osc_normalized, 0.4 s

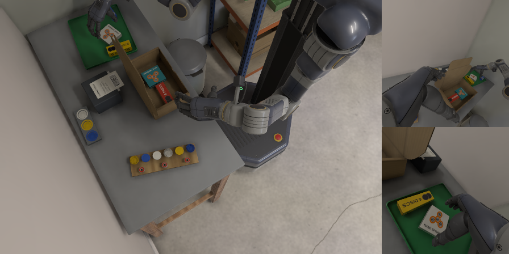R 494 -499 864, 0 0 -100, 95 31 1, 92, tips 15 -7 125, 21 100 126, 4 100 125, -12 100 121, -28 99 105. L 398 59 1096, -21 -75 -62, -95 31 -4, 96, tips 15 12 123, 21 -106 124, 4 -106 125, -13 -107 122, -28 -104 102. Base. Camera 657 458 2026, -18 -31 -93, -85 53 -1

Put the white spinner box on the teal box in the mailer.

[0.006, 0.002, -0.207, -0.011, 0.008, -0.014, -0.90, 0.000, 0.000, 0.000, 0.000, 0.000, 0.000, 0.000, 0.000, 0.000, 0.000, 0.000, 0.000, 0.000, 0.000, 0.000, 0.000, 0.000, 0.000, 0.000, 0.000, 0.000, -1.00, 0.000, 0.000, 0.000, 0.000, 0.000, 0.000, 0.000, 0.000, 0.000, 0.000, 0.000, 0.000, 0.000, 0.000, 0.000, 0.000, 0.000, 0.000]
